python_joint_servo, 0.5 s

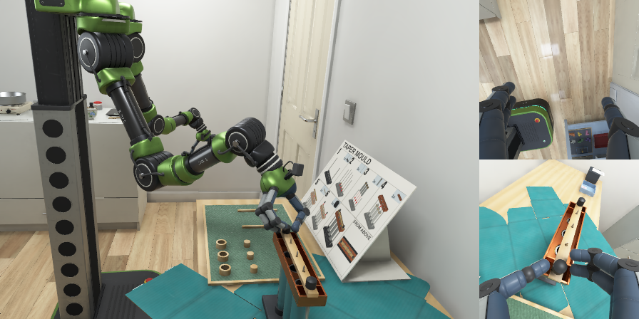R joints 45 27 98 11 -81 93, 515 -724 1020, 6 -74 -67, -89 -34 30, 26, tips 0 -21 129, 12 22 130, -12 21 131. L joints 54 17 77 38 -79 107, 441 593 750, 1 1 -100, 96 -28 1, 126, tips 0 75 145, 12 -74 147, -12 -74 147. Torso joints 600. Base. Camera 278 -1360 1407, 18 93 -33, 98 -17 5
right.servo_j([0.792, 0.475, 1.707, 0.197, -1.409, 1.632])
right.gripper.move(0.026)
right.move_thumb(0.000, -0.021, 0.129)
right.move_index(0.012, 0.022, 0.130)
right.move_middle(-0.012, 0.021, 0.131)
left.servo_j([0.934, 0.288, 1.335, 0.668, -1.380, 1.870])
left.gripper.move(0.126)
left.move_thumb(0.000, 0.075, 0.145)
left.move_index(0.012, -0.074, 0.147)
left.move_middle(-0.012, -0.074, 0.147)
torso.move(0.600)
base.move(0.000, 0.000, 0.000)

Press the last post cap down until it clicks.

right.servo_j([0.811, 0.488, 1.763, 0.209, -1.480, 1.631])
right.gripper.move(0.025)
right.move_index(0.012, 0.021, 0.131)
